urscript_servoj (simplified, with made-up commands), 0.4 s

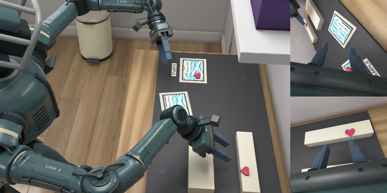R joints 95 26 -96 84 -132 66 72, 673 -117 948, 76 -4 -64, -5 -100 1, 46. L joints 92 70 -83 90 -50 67 -145, 511 278 985, 24 -72 -65, -22 61 -76, 50. Torso joints 296. Base. Camera 440 -876 1898, 0 72 -69, 100 0 -1
right: servoj([1.6648, 0.4611, -1.6750, 1.4663, -2.2971, 1.1464, 1.2497])
right: rq_move(148)
left: servoj([1.5971, 1.2183, -1.4514, 1.5773, -0.8722, 1.1776, -2.5384])
left: rq_move(140)
set_torso([0.296])
set_base([0.000, 0.000, 0.0000])

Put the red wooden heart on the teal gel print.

right: servoj([1.6429, 0.4899, -1.6719, 1.3673, -2.2896, 1.0937, 1.1872])
